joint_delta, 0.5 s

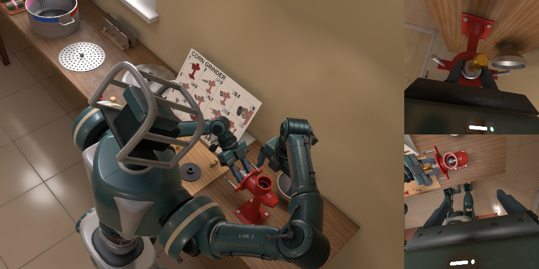R joints -15 133 42 115 136 -89 46, 341 -241 1208, 0 0 -100, 0 -100 0, 110. L joints 39 12 -46 98 66 -75 147, 432 -90 947, 0 -75 -67, 100 1 0, 40. Torso joints 424. Base. Camera -320 -521 2154, 48 43 -76, 74 -66 10

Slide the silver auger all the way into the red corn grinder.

R500501501500501500501500 L488533519524521491488515 B500500500
